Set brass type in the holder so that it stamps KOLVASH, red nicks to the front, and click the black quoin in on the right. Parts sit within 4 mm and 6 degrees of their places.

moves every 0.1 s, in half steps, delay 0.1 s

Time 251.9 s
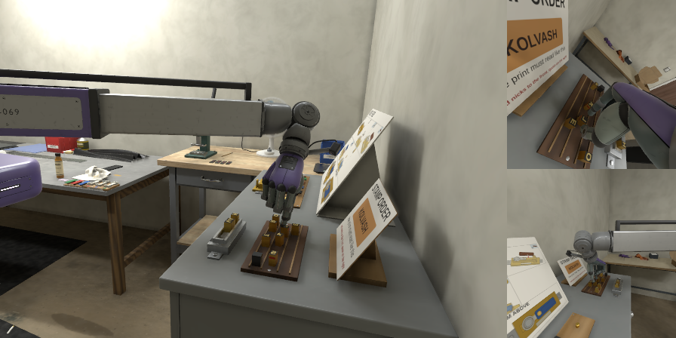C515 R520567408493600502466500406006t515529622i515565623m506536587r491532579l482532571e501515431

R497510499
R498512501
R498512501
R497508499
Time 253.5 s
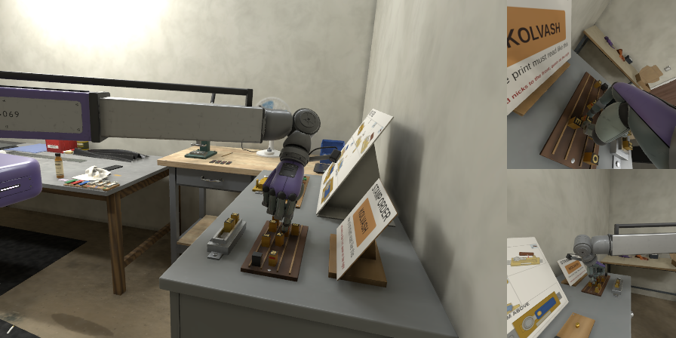C515 R520571408493600502466500406000t515536621i517559622m507533580r492530573l484530564e502519430

Rm500499496r500499496
Rm500499496r500499496l501500497
R497494499m500499496r500499496
R497480499
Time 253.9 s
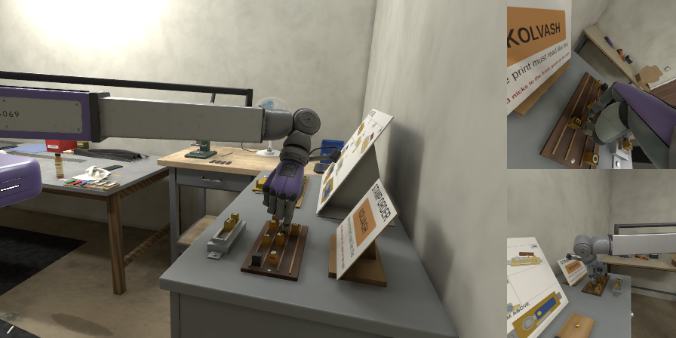C515 R520571408493600502466500406000t515537621i517559622m507532575r492529569l484530559e502519430

R497464499m500500497r500500496l500501499
R497454499
R493458498500492500500
R488474496500472500500m500501498r500500497l500501500
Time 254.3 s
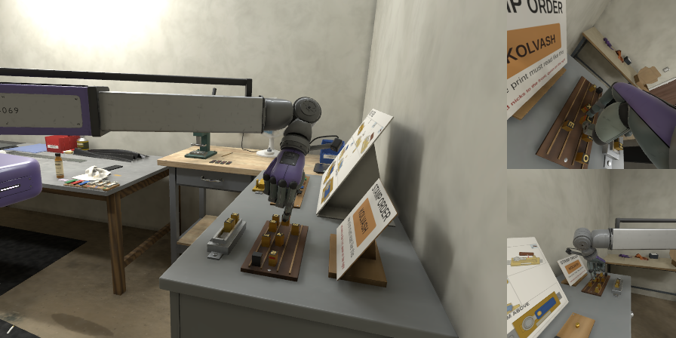C515 R520564408494600502467500406000t515537621i517559622m507532572r492528566l484530557e501513430

R479490494500450500500
R471500491500428500500
R467500490500414500500
R465500489500408500500
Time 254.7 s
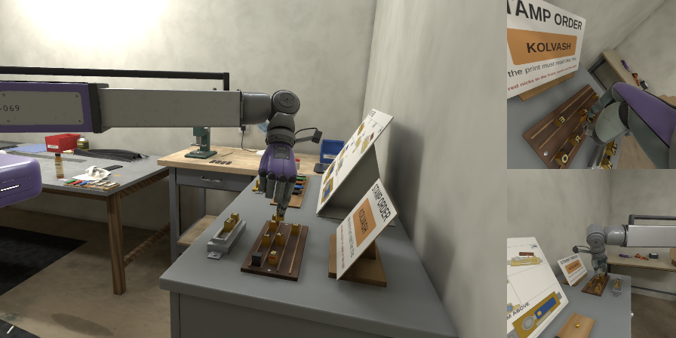C515 R516562407493600500507500400000t515537621i517559622m507533570r492528565l483531557e489510430

R463500489501404497500
R462500488501404497500
R462500488499404498500
R462500488499404498500
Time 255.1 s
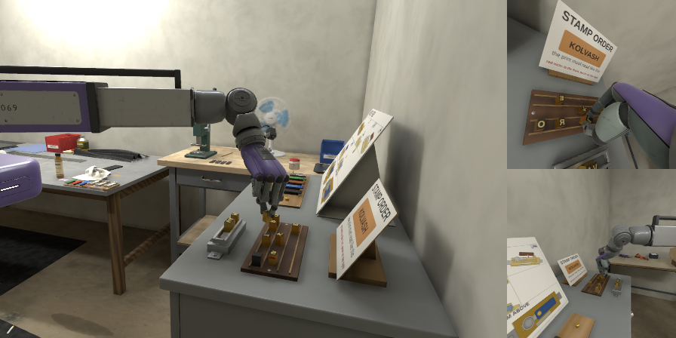C515 R509562405494600495568500427000t515537621i517559622m507533570r492528565l483531557e465511423

R462500488501404497500
R462498488502404499500
R464498487502406499500
R464500487502404499500
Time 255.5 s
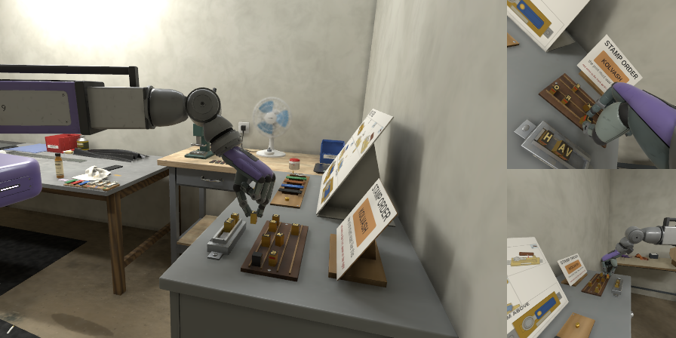C515 R502562402498600492599501486000t515537621i517559622m507533570r492528565l483531557e448511408

R464500487504404499500
R466498486504404499500
R465498484502404499500t502510497
R466498486502404499500
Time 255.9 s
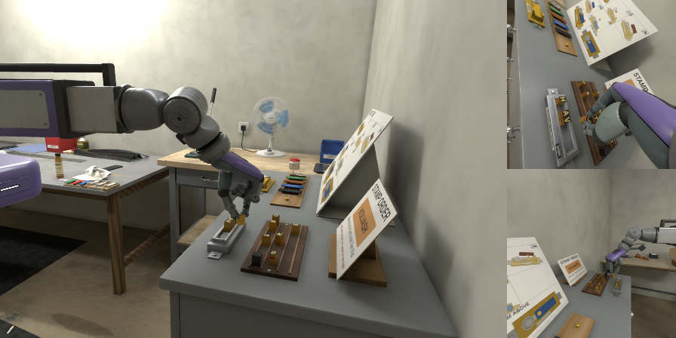C515 R495562400504600493585501552000t515537621i517559622m507533570r492528565l483531557e443511391

R466500486503406501500
R468500488503416501500
R473502490503432503500
R483506493503456503500
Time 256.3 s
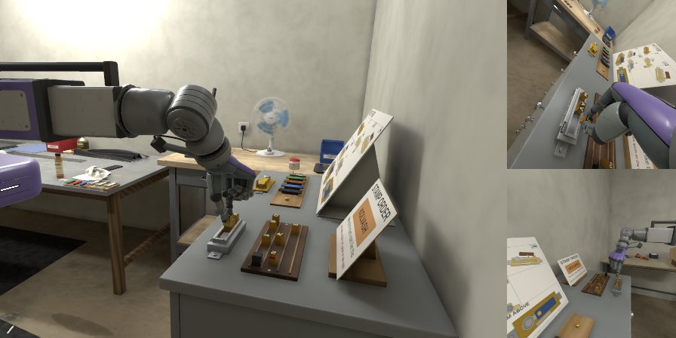C515 R489562398508600496539500592000t515537621i517559622m507533570r492528565l483531557e449511379

R492514496501480502500
R495518498501492502500
R497516499
hold
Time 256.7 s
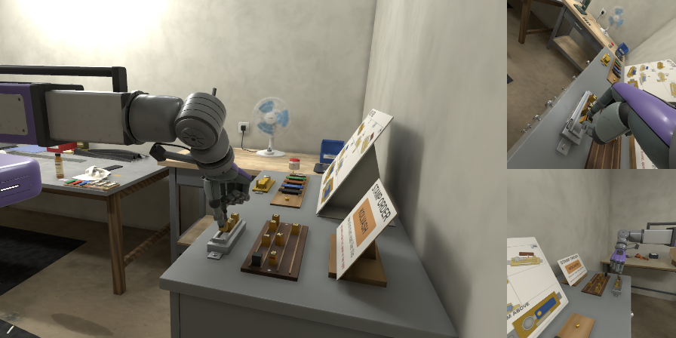C515 R487565397507600498524500597000t515537621i517559622m507533570r492528565l483531557e453513376

R497502499
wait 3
R497500499500502500500
R497500497500506500500
R497504497500508500500
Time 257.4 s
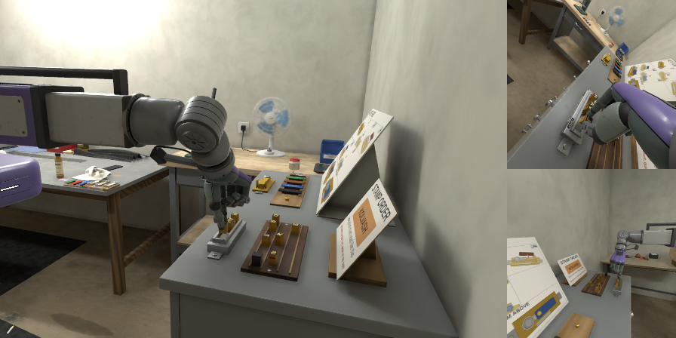C515 R487565397507600498525500597000t515537621i517559622m507533570r492528565l483531557e453514376

R497508497500506500500
R497510499
R497510499
R497510499
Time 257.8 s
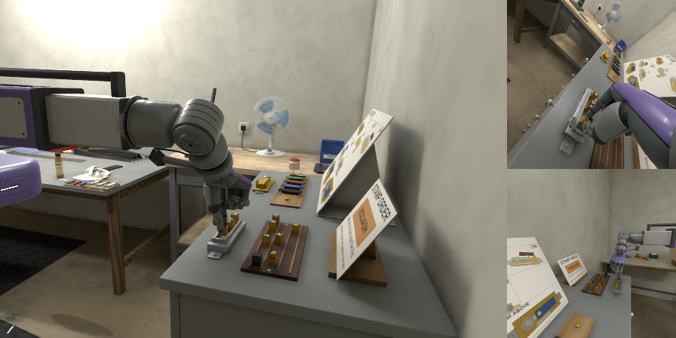C515 R487567397506600498529500596000t515537621i517559622m507533570r492528565l483531557e452515376

hold
R497502499
hold
hold
R497500499t502506498i501493498
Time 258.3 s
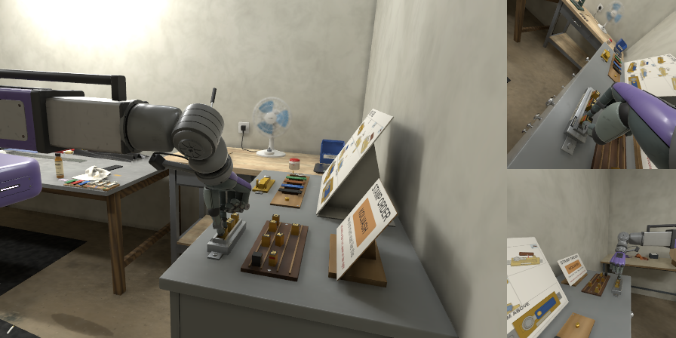C515 R487568397506600498529500596000t515537621i517559622m507533570r492528565l483531557e452516376

R497502499t500502500i500498500r500500499
Rt500499500i500501500r500500501
Rr499500500
Rt500499500i500501500r500500499
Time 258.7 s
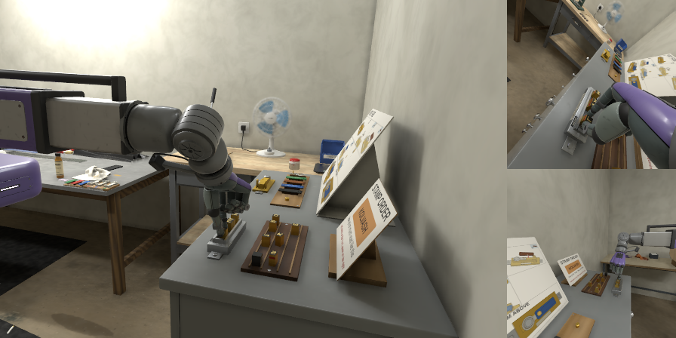C515 R487569397506600498529500596000t515535622i517561622m507533570r492528565l483531557e452517376

Rt500499500r500500499
Rt500496500i499503501
Rt500493500i499507501m500501506r500500503l500499504
Rm500502509r499501506l500500505
Rt500496500m500500509l499501509
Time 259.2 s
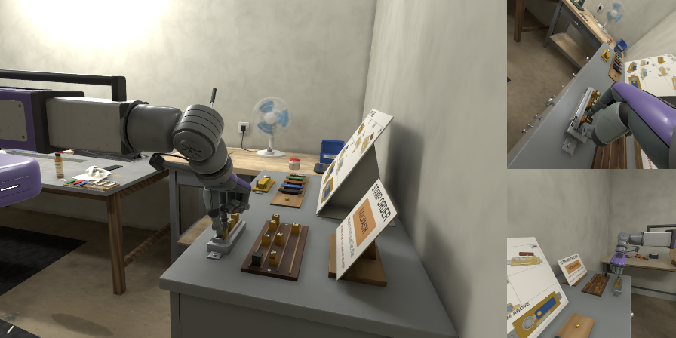C515 R487569397506600498529500596002t515531622i516564622m507533572r492528566l483531558e452517376

Rm500502508l500500505
Rt500499500m499502507r500502505l500500506
Rm499502506r500502505l500500505
R497492499r500501503
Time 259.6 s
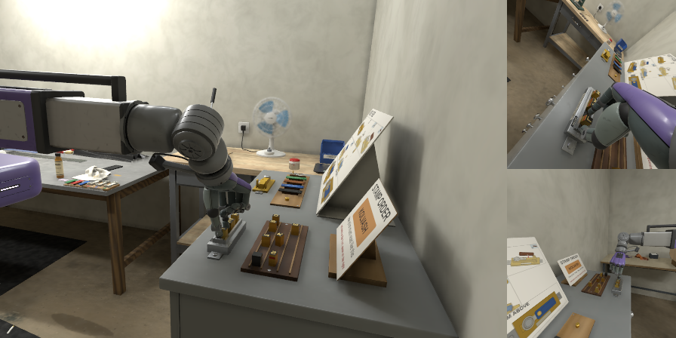C515 R487569397506600498529500596009t515528622i516568623m507535583r492530573l482531565e452517376

R497480499m500501502r500501502
R501476496r500500502l500501502
R509478490500502500500
R528486476501502502500
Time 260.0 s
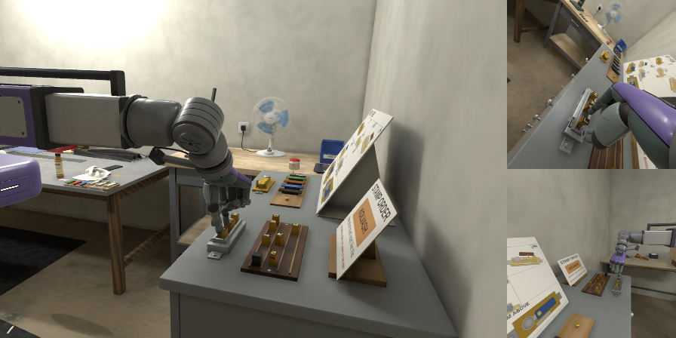C515 R487565397506600498529500596010t515527622i516568623m506536587r492531577l482531569e453514375

R551494457501504504500
R569498443504506505500
R581500434504508505500
R576502438501506504500
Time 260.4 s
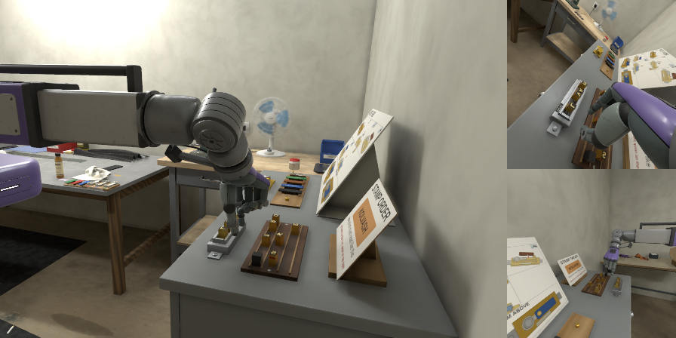C515 R497564389504600499531500595010t515527622i516568623m506536587r492531578l482532570e463513368

R564508446501506504500
R543512464
R521514482
R504510494
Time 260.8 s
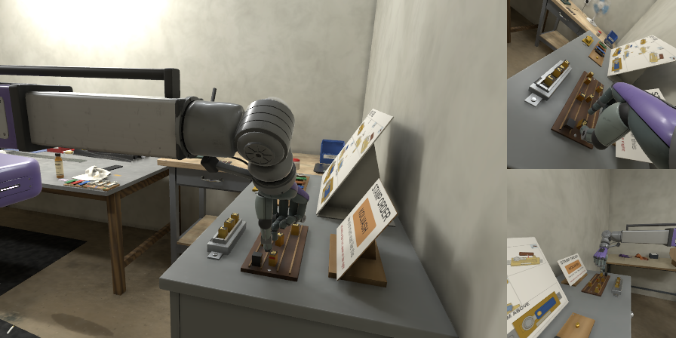C515 R511565378500600501535499594010t515527622i516568623m506536587r492531578l482532570e478514358

R499506496
R497502499
hold
hold
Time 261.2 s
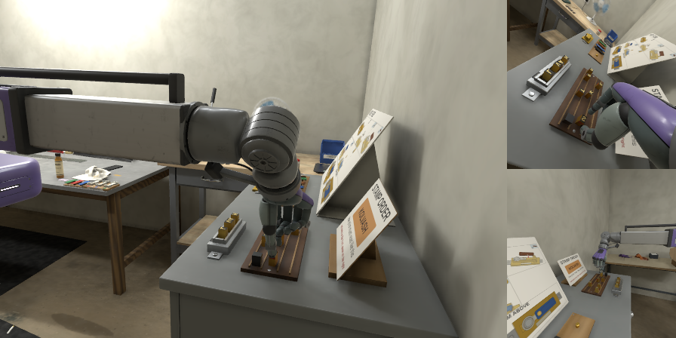C515 R512567378501600500535499594010t515527622i516568623m506536587r492531578l482532570e479515357

hold
R496500501
R495504504500498500500
R494506506
R495508504
R496510501
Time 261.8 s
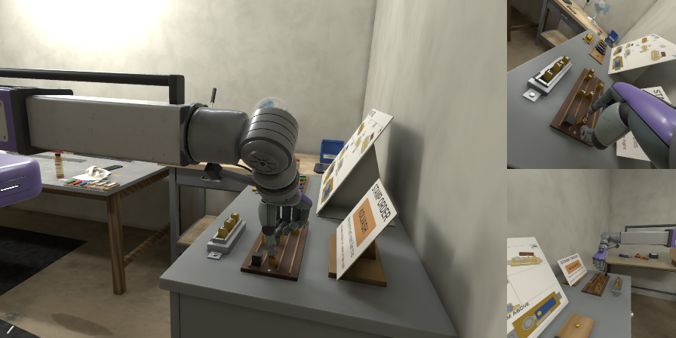C515 R512567378501600500534500594010t515527622i516568623m506536587r492531578l482532570e479516358

R497512499
R497512499
R497508499
R497504499i500498500
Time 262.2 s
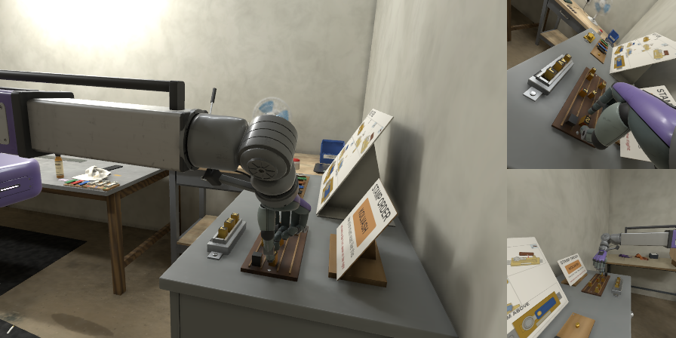C515 R511570379500600500534500594010t515527622i516568623m506536587r492531578l482532570e478518358

R497502499t500504500i500495499
R497502499t500505500i500494499
R497502499i500497499
Rt500504500i500501500
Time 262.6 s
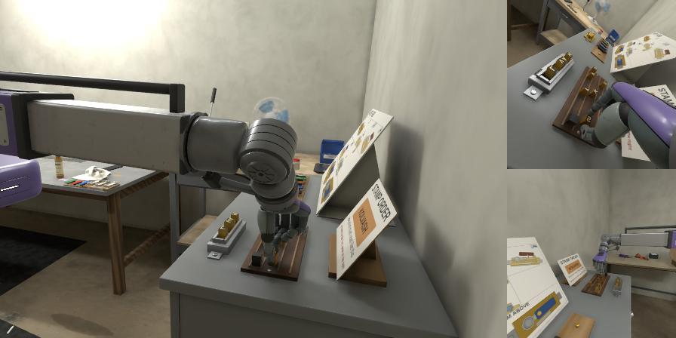C515 R511571379500600500534500594005t515530622i516563622m506536587r492531578l482532570e478519358

Rt500503500
Ri500499500
Ri500502501
Rt500505498i500501500m500499498r500500498l501500499
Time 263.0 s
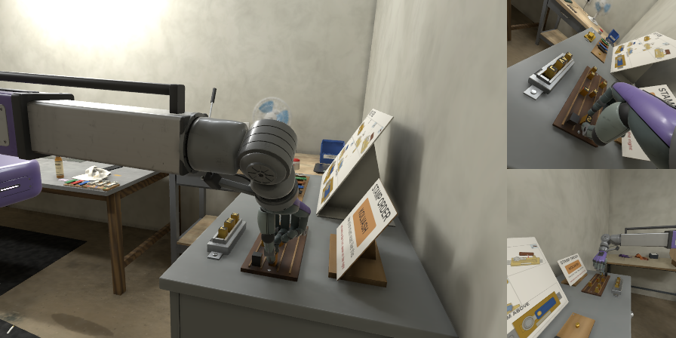C515 R511571379500600500534500594001t515534622i516564622m506537587r492531578l482532570e478519358

Rt501509497i501495499m500498496r500499496l501500497
Rt501512496i501491498m500498496l502499496
Ri501491498m500498496r500499496l502499496
Rt501509497i501491498m501498496r500499496l502500496
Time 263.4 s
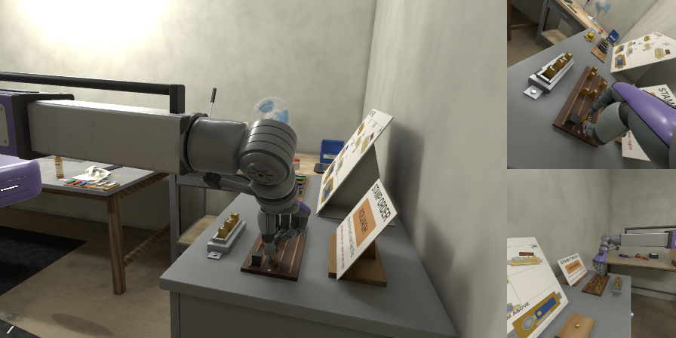C515 R511571379500600500534500594000t515537621i516564622m506535584r492531576l482531567e478519358

Rt501508497m501498496r500499496l501499496
R497496499m500499496r500499496l501499496
R497482499m500499496r500499496l500499496
R497466499m500499496r500499496
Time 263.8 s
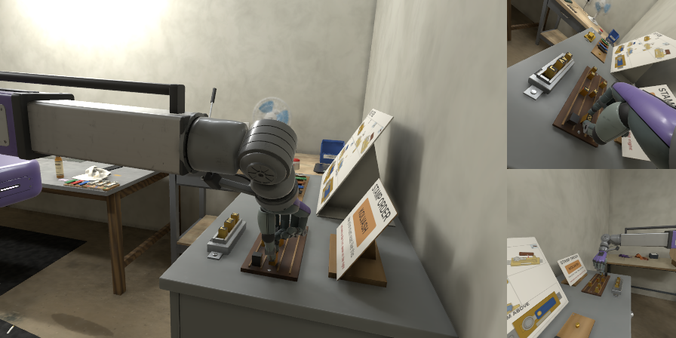C515 R511571379500600500534500594000t515538621i516564622m507533579r492529571l484530562e478519358

R496454501500502500500m500499496r500499496
R494456506500508500500m500499496r500499496l500501498
R486472520500524500500
R476490536500544500500m500500497r500500497
